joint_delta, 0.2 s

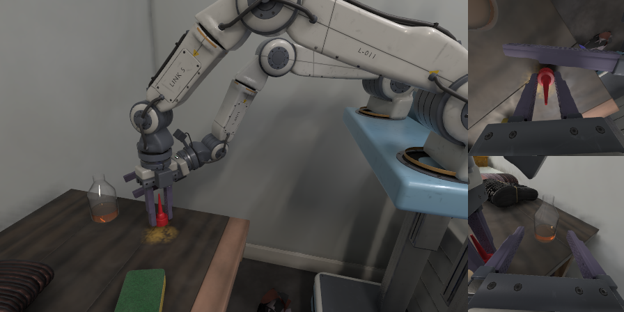R joints -18 76 79 144 55 14, 897 134 768, 66 71 -24, 74 -68 0, 80. L joints -1 61 78 0 41 146, 801 180 722, 0 0 -100, -57 -82 0, 30. Torso joints 635. Camera 531 640 1099, 19 -90 -39, -97 -23 4

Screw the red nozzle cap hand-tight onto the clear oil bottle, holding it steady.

L501445503500552542490
